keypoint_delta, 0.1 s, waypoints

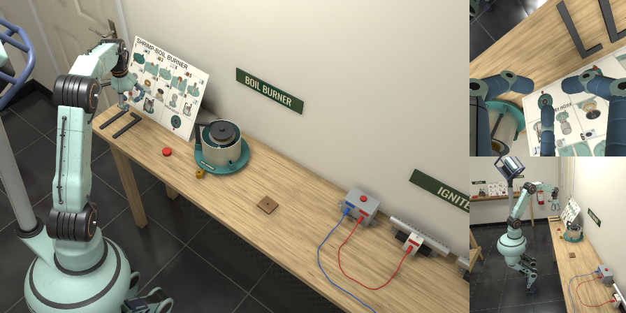R -407 1135 1230, 4 100 1, 20 -2 98, 37, tips 0 -27 133, 23 13 132, -23 13 132. Base. Camera 1330, 0 76 64, 100 0 0

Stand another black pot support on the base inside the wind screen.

R494508509491500502504500498t500500500i500500500m500500500 B500501500
